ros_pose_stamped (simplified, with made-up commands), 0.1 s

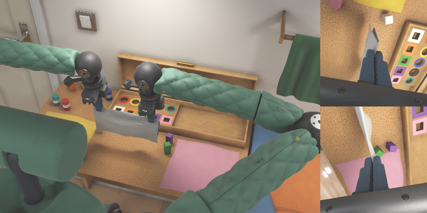R 586 -90 999, 14 0 -99, 99 0 14, 2. L 587 111 999, 14 0 -99, 99 0 14, 2. Base. Camera -289 -382 1882, 71 21 -67, 29 -96 0
right_pose: {position: {x: 0.5862, y: -0.0896, z: 0.9988}, orientation: {x: 0.705, y: 0.706, z: 0.049, w: 0.047}}
right_gripper: {position: 0.0022}
left_pose: {position: {x: 0.5871, y: 0.1105, z: 0.9993}, orientation: {x: 0.704, y: 0.706, z: 0.047, w: 0.049}}
left_gripper: {position: 0.0023}
base: {forward: 0.0000, left: 0.0000, turn_left: 0.000}

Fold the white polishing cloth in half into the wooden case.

right_pose: {position: {x: 0.5865, y: -0.0897, z: 0.9986}, orientation: {x: 0.705, y: 0.706, z: 0.050, w: 0.048}}
right_gripper: {position: 0.0000}
left_pose: {position: {x: 0.5873, y: 0.1107, z: 0.9990}, orientation: {x: 0.704, y: 0.707, z: 0.048, w: 0.050}}
left_gripper: {position: 0.0001}
base: {forward: 0.0000, left: 0.0001, turn_left: 0.000}
